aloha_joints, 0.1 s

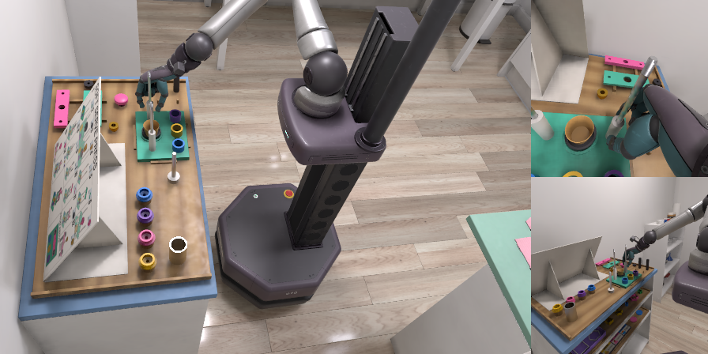R joints 80 70 67 118 -123 27 91, 522 -119 87, 14 34 -93, 94 -34 2, 19, tips 15 23 124, 15 70 125, 6 44 68, -10 41 60, -22 40 54. Torso joints 727. Base. Camera 546 880 1116, -25 -55 -79, -97 19 17
[1.388, 1.214, 1.162, 2.053, -2.145, 0.463, 1.592, 0.20, 0.015, 0.023, 0.124, 0.015, 0.070, 0.125, 0.006, 0.044, 0.068, -0.010, 0.041, 0.060, -0.022, 0.040, 0.054, 0.727, 0.000, 0.000, 0.000]

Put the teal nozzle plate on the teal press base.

[1.387, 1.214, 1.162, 2.053, -2.145, 0.463, 1.592, 0.20, 0.015, 0.023, 0.125, 0.016, 0.070, 0.126, 0.006, 0.044, 0.073, -0.010, 0.041, 0.064, -0.021, 0.039, 0.058, 0.727, 0.000, 0.000, 0.000]
